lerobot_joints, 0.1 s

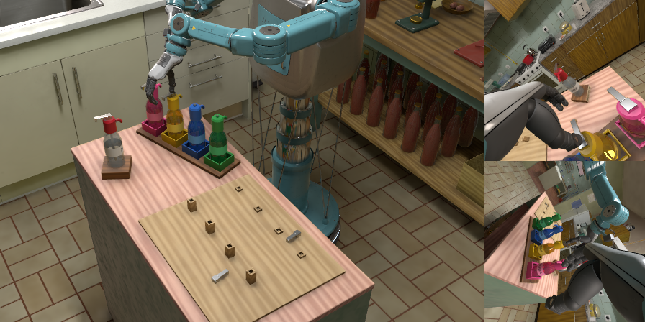R joints 29 42 -16 133 59 -76 -26, 436 -172 1110, 47 2 -88, 34 92 20, 67, tips 15 6 124, 21 88 126, 4 87 126. L joints 94 13 -93 81 56 -84 87, 573 47 1090, -3 -2 -100, -96 -28 3, 60, tips 15 -9 124, 24 -84 125, 7 -84 125. Torso joints 397. Base. Camera 1218 1477 2098, -42 -65 -63, -84 55 0
{"right_j1.pos": 28.6, "right_j2.pos": 41.9, "right_j3.pos": -15.9, "right_j4.pos": 133.1, "right_j5.pos": 58.9, "right_j6.pos": -75.7, "right_j7.pos": -26.1, "right_grip.pos": 70, "right_thumb_x.pos": 15.4, "right_thumb_y.pos": 5.8, "right_thumb_z.pos": 124.1, "right_index_x.pos": 20.8, "right_index_y.pos": 88.0, "right_index_z.pos": 125.7, "right_middle_x.pos": 3.9, "right_middle_y.pos": 87.5, "right_middle_z.pos": 125.5, "left_j1.pos": 94.5, "left_j2.pos": 13.4, "left_j3.pos": -92.8, "left_j4.pos": 81.2, "left_j5.pos": 56.1, "left_j6.pos": -84.3, "left_j7.pos": 87.0, "left_grip.pos": 62, "left_thumb_x.pos": 15.0, "left_thumb_y.pos": -9.2, "left_thumb_z.pos": 124.2, "left_index_x.pos": 23.7, "left_index_y.pos": -84.3, "left_index_z.pos": 125.4, "left_middle_x.pos": 6.7, "left_middle_y.pos": -83.9, "left_middle_z.pos": 125.3, "t1.pos": 397.2, "forward.pos": 0.0, "left.pos": 0.0, "turn_left.pos": 0.0}

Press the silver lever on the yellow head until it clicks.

{"right_j1.pos": 28.7, "right_j2.pos": 42.0, "right_j3.pos": -15.8, "right_j4.pos": 133.5, "right_j5.pos": 59.0, "right_j6.pos": -75.9, "right_j7.pos": -25.8, "right_grip.pos": 70, "right_thumb_x.pos": 15.5, "right_thumb_y.pos": 6.0, "right_thumb_z.pos": 124.1, "right_index_x.pos": 21.2, "right_index_y.pos": 87.8, "right_index_z.pos": 125.7, "right_middle_x.pos": 3.9, "right_middle_y.pos": 87.5, "right_middle_z.pos": 125.5, "left_j1.pos": 96.6, "left_j2.pos": 15.0, "left_j3.pos": -91.8, "left_j4.pos": 84.8, "left_j5.pos": 55.7, "left_j6.pos": -86.9, "left_j7.pos": 87.4, "left_grip.pos": 59, "left_thumb_x.pos": 16.8, "left_thumb_y.pos": -12.9, "left_thumb_z.pos": 124.7, "left_index_x.pos": 23.6, "left_index_y.pos": -84.3, "left_index_z.pos": 125.3, "left_middle_x.pos": 6.7, "left_middle_y.pos": -84.1, "left_middle_z.pos": 125.3, "t1.pos": 397.0, "forward.pos": 0.1, "left.pos": 0.0, "turn_left.pos": 0.0}
